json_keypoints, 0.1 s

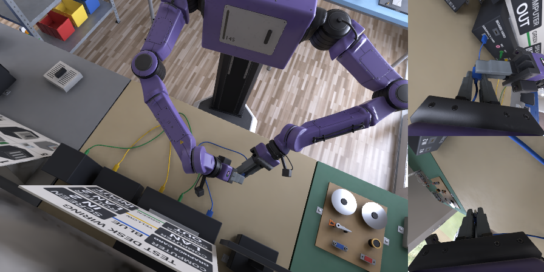R 562 108 91, -11 75 -65, -26 -66 -71, 11. L 534 117 92, 58 -54 -61, 2 -74 67, 20. Base. Camera 777 -4 869, -39 -6 -92, -29 96 6
{"right": {"points": [574.4, 18.5, 169.4, 565.6, 118.5, 101.7, 557.5, 98.3, 79.9]}, "left": {"points": [464.8, 182.7, 165.4, 534.1, 102.7, 105.5, 533.5, 132.1, 78.8]}, "base": [0.0, 0.0, 0.000]}

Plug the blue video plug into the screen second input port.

{"right": {"points": [574.4, 19.6, 169.1, 569.0, 127.7, 110.4, 554.2, 91.2, 70.9]}, "left": {"points": [464.9, 182.3, 165.7, 534.2, 109.2, 99.6, 533.9, 124.4, 85.7]}, "base": [-0.1, 0.0, 0.000]}
